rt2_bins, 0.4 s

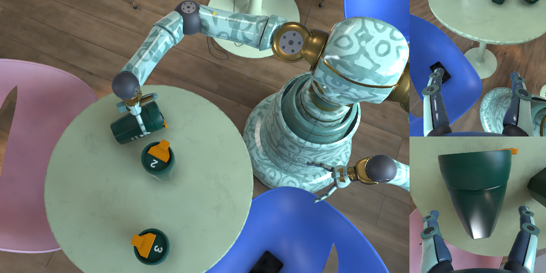R 372 -485 767, 8 4 -100, 66 75 8, 83, tips 0 -57 93, 0 57 93. L 348 23 772, 38 -70 -61, -87 -49 2, 83, tips 0 50 96, 0 -49 97. Camera 651 -142 1787, -28 -14 -95, -41 91 -1

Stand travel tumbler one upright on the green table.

0 130 130 99 127 130 129 73 128 148 134 128 98 134 128 128 128 128 128 128 0 128 128 128 128 128 128
